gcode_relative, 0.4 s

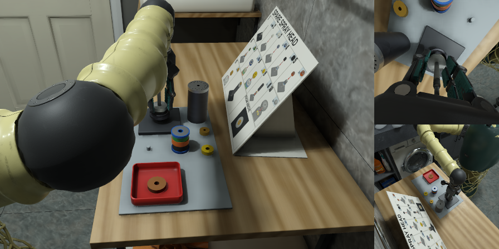R 643 242 78, 0 1 -100, -98 -19 0, 39. Camera 644 -502 540, 8 80 -59, 100 -9 2

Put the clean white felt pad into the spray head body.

G91 G1 X-0.1 Y-0.2 Z-0.7 A0.0 B0.0 C0.0 S58.7
